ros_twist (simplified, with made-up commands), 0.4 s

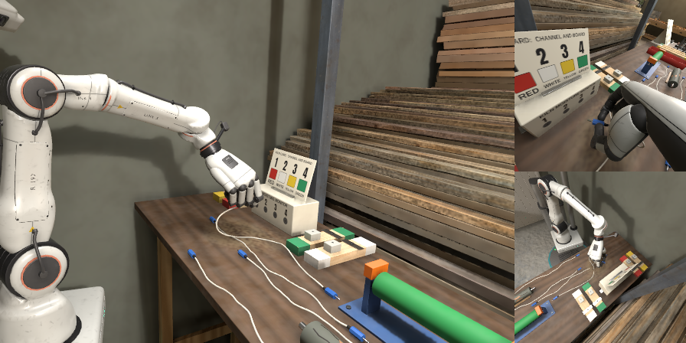R 591 191 78, 22 28 -93, 59 -80 -10, 0, tips 25 51 155, 27 79 157, 9 64 89, -14 60 79, -31 59 72. Base. Camera 266 -809 443, 33 91 -24, 94 -33 5

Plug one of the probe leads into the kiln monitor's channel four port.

twist: {linear: {x: 0.100, y: -0.131, z: -0.088}, angular: {x: -0.08, y: -0.20, z: -0.90}}
gripper: {position: 0.001}
thumb: {thumb_x: 0.000, thumb_y: 0.000, thumb_z: 0.000}
index: {index_x: 0.000, index_y: 0.000, index_z: 0.000}
middle: {middle_x: 0.000, middle_y: 0.000, middle_z: 0.000}
ring: {ring_x: 0.000, ring_y: 0.000, ring_z: 0.000}
little: {little_x: 0.000, little_y: 0.000, little_z: 0.000}
cmd_vel: {linear: {x: 0.000, y: 0.000}, angular: {z: 0.000}}
